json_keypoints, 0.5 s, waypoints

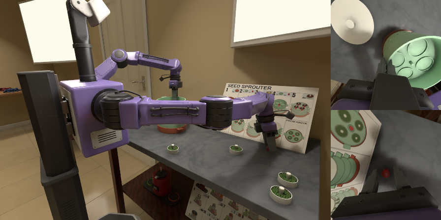R 651 -484 24, 16 -21 -97, -78 -62 0, 42. L 567 63 168, -6 -4 -100, -85 -53 7, 7. Base. Camera -106 -715 396, 58 76 -28, 79 -61 -4
{"right": {"points": [631.7, -458.8, 140.0, 675.5, -464.3, 24.1, 626.7, -502.9, 24.2]}, "left": {"points": [574.3, 67.8, 287.9, 555.5, 55.9, 169.2, 578.4, 70.1, 167.2]}, "base": [0.0, 0.0, 0.000]}

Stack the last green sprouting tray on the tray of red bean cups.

{"right": {"points": [631.7, -458.8, 140.1, 658.9, -477.4, 24.3, 643.2, -489.8, 24.4]}, "left": {"points": [572.8, 67.9, 287.8, 549.2, 51.9, 169.4, 584.6, 74.3, 166.7]}, "base": [0.0, 0.0, -0.001]}
